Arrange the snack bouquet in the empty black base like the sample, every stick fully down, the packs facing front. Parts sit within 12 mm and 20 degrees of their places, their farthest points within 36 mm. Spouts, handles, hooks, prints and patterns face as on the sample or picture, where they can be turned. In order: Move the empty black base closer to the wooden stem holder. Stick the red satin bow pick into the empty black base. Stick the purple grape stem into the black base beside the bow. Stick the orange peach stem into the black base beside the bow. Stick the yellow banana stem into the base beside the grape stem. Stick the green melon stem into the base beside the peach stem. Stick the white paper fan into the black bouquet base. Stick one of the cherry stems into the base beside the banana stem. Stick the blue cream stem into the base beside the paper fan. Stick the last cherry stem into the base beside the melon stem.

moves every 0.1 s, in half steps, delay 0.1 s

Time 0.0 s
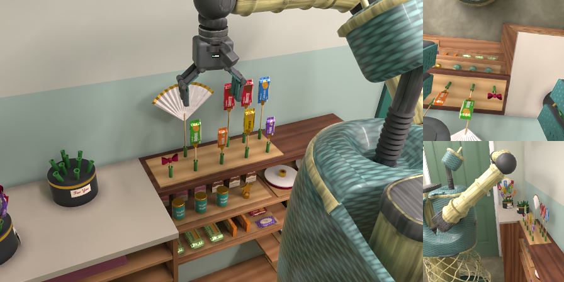C533 R503606460500600499403500474112e606559521

hold
B500500504
B500500514
B500500528
R497500497 B500500542
B500500553
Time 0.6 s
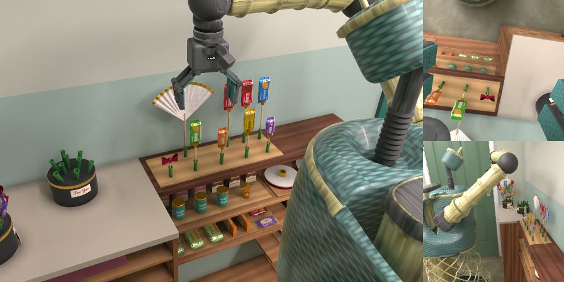C533 R499606455500600499405500469112e600559522

B500500562
B500500568
B500500572
B500500573
B500500570
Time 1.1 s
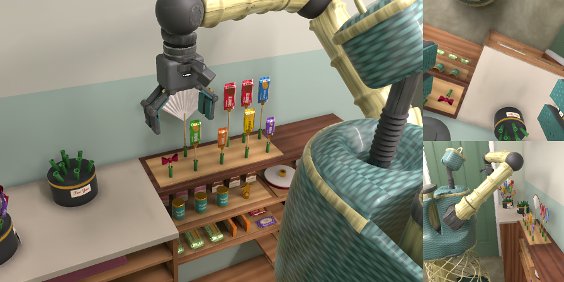C533 R486606430500600499416500446112e568559520

B500500565
R500500500 B500500557
B500500548
B500500536
B500500521
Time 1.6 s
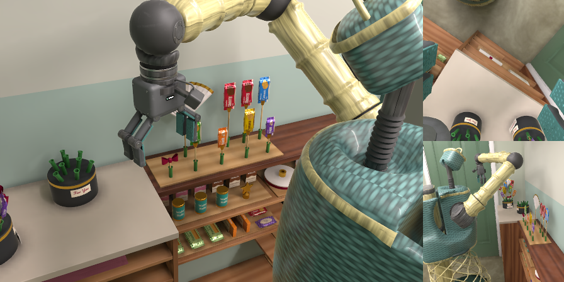C533 R479606407501600500430500429112e539559512

R501500502
hold
R501500502
hold
hold
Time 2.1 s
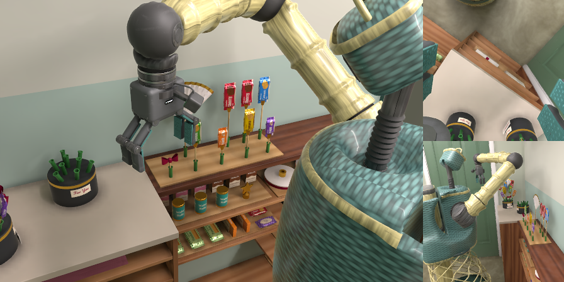C533 R479606405500600499431500427112e534559510

R486506513500502500495
R472514528500506500500
R456526545501510502500
R443534556501512504500
R437538562501514504500
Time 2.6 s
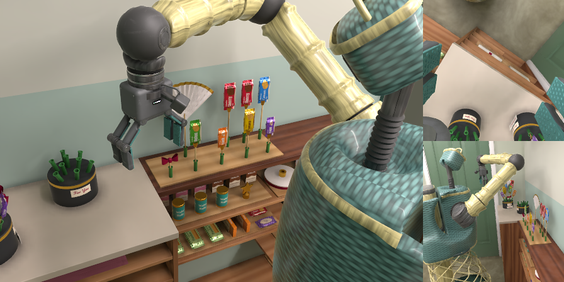C533 R472611412499600500428500431107e534562513

R433540568503516503500
R433542568503516503500
R434542566501516504500
R431542567501516504500
R433542568503516503500
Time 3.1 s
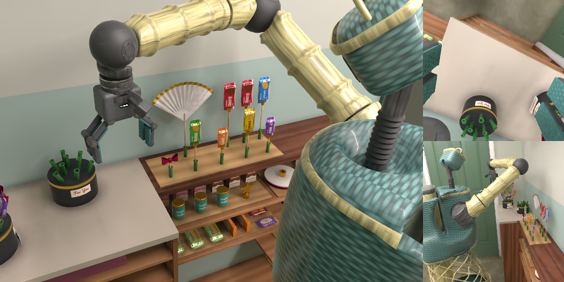C533 R453622430497600501418498443107e533569520

R434544566503514503500
R432542565501514502500
R434544566501516502500
R434544566503516503500
R432544565501516504500
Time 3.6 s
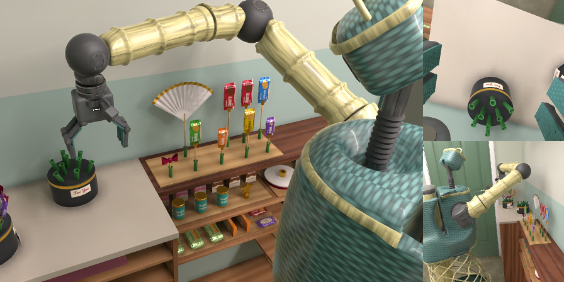C533 R435635449497600503411498455107e530578523

R434544566501516504500
R433546568501516504500
R434544564503516505500
R432544563503516505500
R433544561503514505500
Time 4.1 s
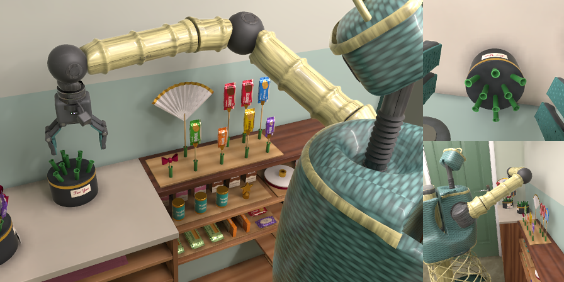C533 R419646466495600504405496468107e525587524

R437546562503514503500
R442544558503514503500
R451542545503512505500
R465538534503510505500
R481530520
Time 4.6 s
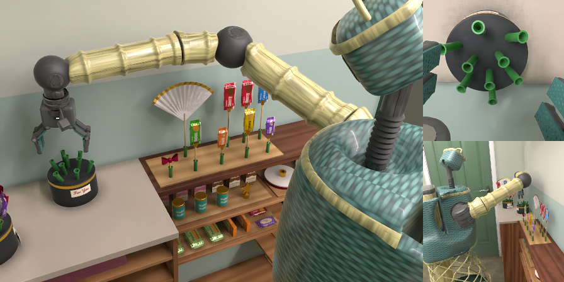C533 R401660483493600507402495482107e518596521

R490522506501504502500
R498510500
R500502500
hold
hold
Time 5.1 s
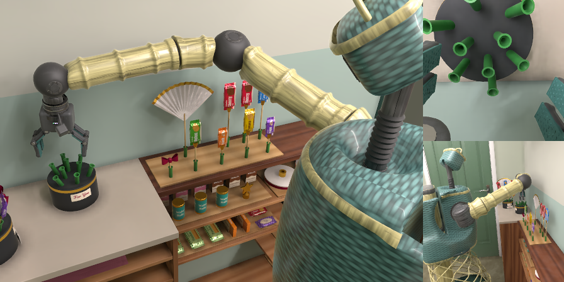C533 R400664485492599508401494484107e517599521

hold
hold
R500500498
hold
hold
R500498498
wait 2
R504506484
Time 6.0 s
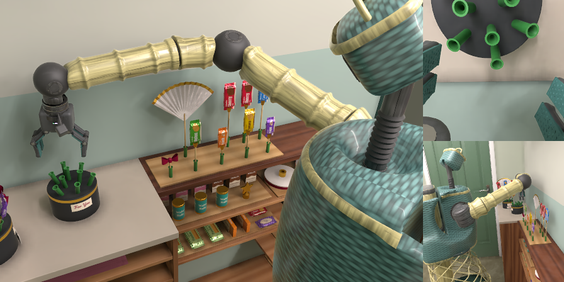C533 R400664484492599508401494484107e517599521

R510510468
R516514454
R517518449
R514520454
R511520466
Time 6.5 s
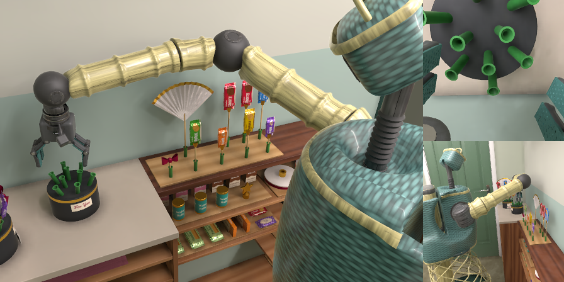C533 R402667475492599509401494484107e516598520

R504522483500502500500
R501526494
R500524500
R500520502
hold
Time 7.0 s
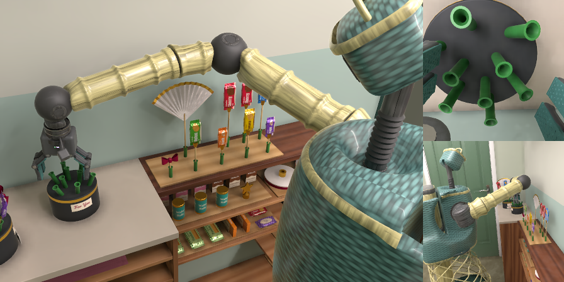C533 R404673471492599509401494485107e515600519

R500502500
R498498500500500500471
hold
hold
hold
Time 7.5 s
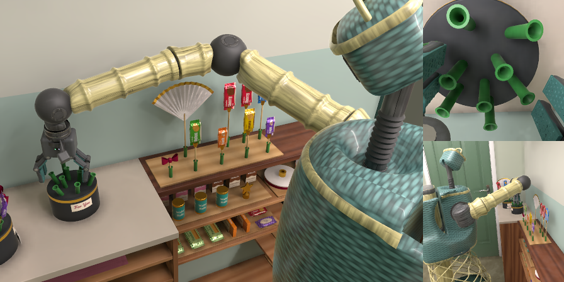C533 R404674471493599509401494485093e514601519

R497504497
R495504497
hold
hold
R495492497
R497480495
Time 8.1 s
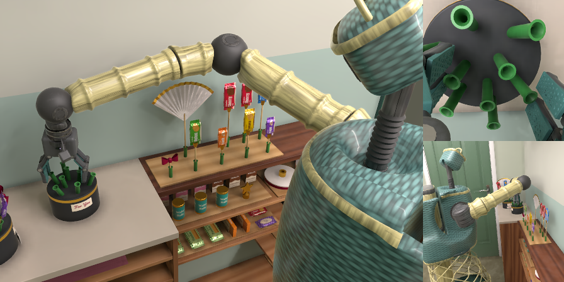C533 R404674471492599509401494485088e515601519

R501466494
R512458495
R529462493
R545466487
R560474482
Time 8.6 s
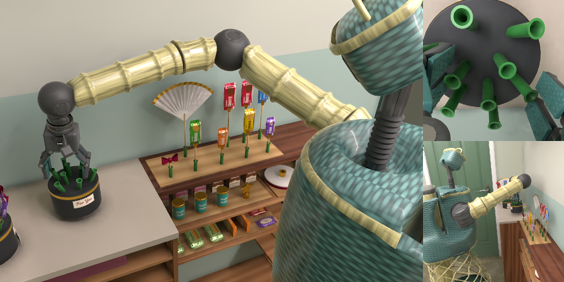C533 R407669469492599509401493485087e516598520

R572480477
R579488474
R575488473
R568488476
R561486480
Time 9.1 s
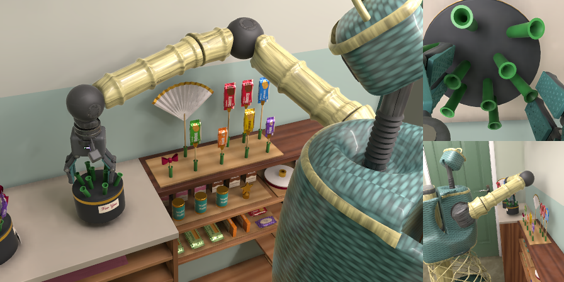C533 R427668463492599509401493485087e526591528

R551488484
R540492487
R525500490
R512506493
R505510497
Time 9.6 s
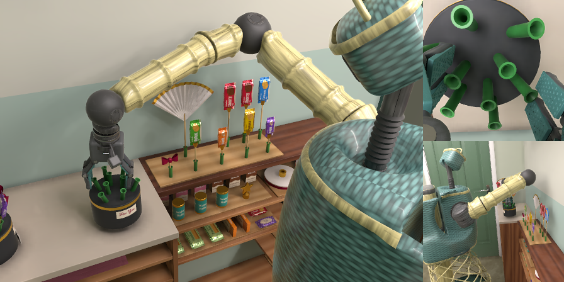C533 R437669460492599509401493485087e531589532

R502508499
R502506499
R502504499
R502502499
R502504499
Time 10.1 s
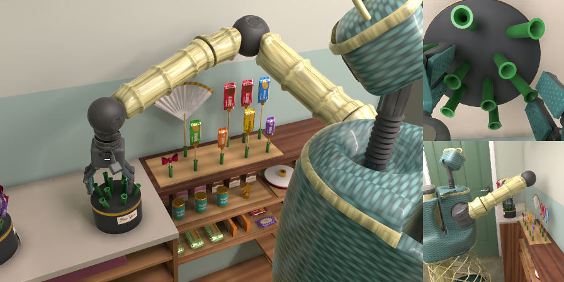C533 R437674460492599508401493485087e531591532

R503504497501500496500
hold
hold
R500490498500500500500
hold
hold
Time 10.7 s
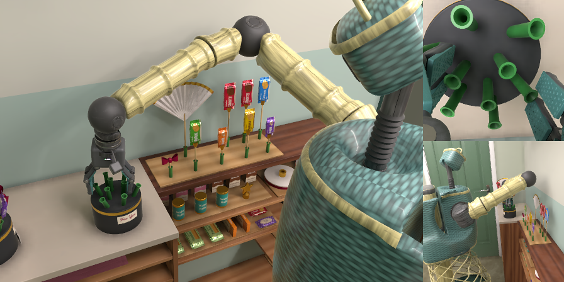C533 R437674460492599508401493485087e531591532

hold
R502488499
hold
hold
hold
R500488498500500498519
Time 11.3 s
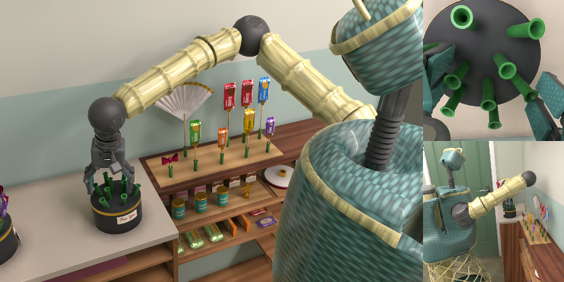C533 R437674460491599508401493485087e531591532

R500498500
R500498500500500500500
hold
R502504500
R503496497500500498500
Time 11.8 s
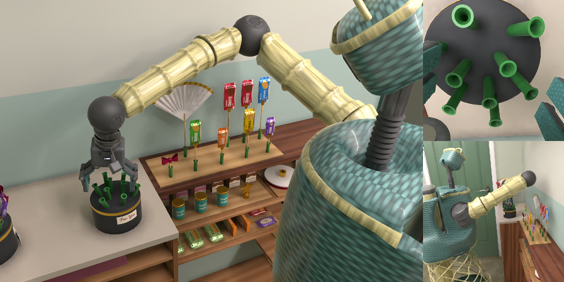C533 R437673460492599508401493485107e531591532

R506482493500498498500
R506468493
R503460495
R504462499500506500500
R509474504500514498500
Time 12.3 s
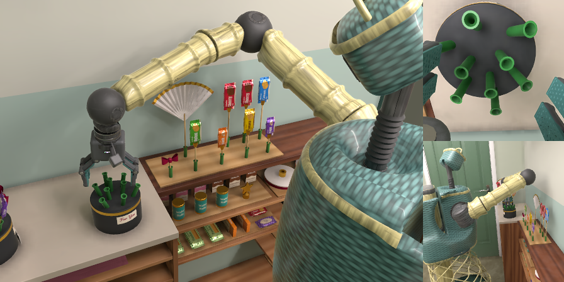C533 R438666459492599508401494485107e532588531

R518482519499522498500
R527486534498528500460
R534488544498534500460
R537492549499536498460
R539496551499536498460
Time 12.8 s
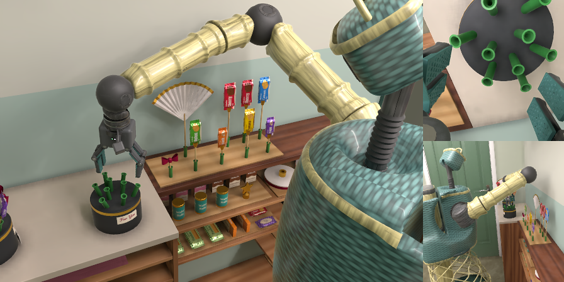C533 R444662466495600509400495507093e539583535

R541498552499536498471
R540498553499536498500
R540502553499536498500
R542506554499536498500
R544506554499536498500
